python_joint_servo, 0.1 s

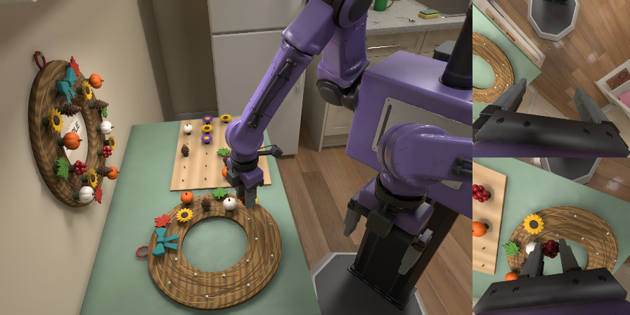R joints 155 -12 -12 131 41 -34 -18, 379 -289 104, 0 -1 -100, 15 99 -1, 32. L joints 134 30 68 116 98 92 -133, 383 55 253, 0 0 -100, 0 100 0, 94. Torso joints 730. Base. Camera 769 146 738, -49 -59 -64, -74 67 -5
right.servo_j([2.700, -0.211, -0.209, 2.293, 0.722, -0.600, -0.309])
right.gripper.move(0.032)
left.servo_j([2.332, 0.516, 1.178, 2.017, 1.702, 1.604, -2.320])
left.gripper.move(0.094)
torso.move(0.730)
base.move(0.000, 0.000, 0.000)

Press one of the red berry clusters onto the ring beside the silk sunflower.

right.servo_j([2.702, -0.219, -0.169, 2.284, 0.720, -0.599, -0.292])
right.gripper.move(0.000)
left.servo_j([2.332, 0.514, 1.179, 2.016, 1.703, 1.604, -2.319])
